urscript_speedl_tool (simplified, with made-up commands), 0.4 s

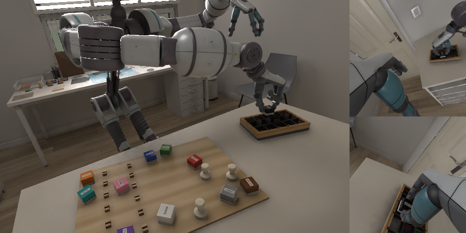R 338 351 719, 4 100 0, 98 -4 20, 16, tips 22 33 153, 23 83 155, 9 55 81. L 332 102 1063, 0 100 0, -70 0 71, 119, tips 22 14 152, 30 -130 154, 6 -130 154. Camera 425, -4 44 89, 100 10 0

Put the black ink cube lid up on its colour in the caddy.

right: speedl(in_tool([0.000, 0.000, 0.022, 0.00, 0.00, 0.00]), a=5)
right: rq_move(254)
right: set_thumb([0.000, 0.000, 0.000])
right: set_index([0.000, 0.000, 0.000])
right: set_middle([0.000, 0.000, 0.000])
left: speedl(in_tool([0.000, 0.000, 0.000, 0.00, 0.00, 0.00]), a=5)
left: rq_move(0)
left: set_thumb([0.000, 0.000, 0.000])
left: set_index([0.000, 0.000, 0.000])
left: set_middle([0.000, 0.000, 0.000])
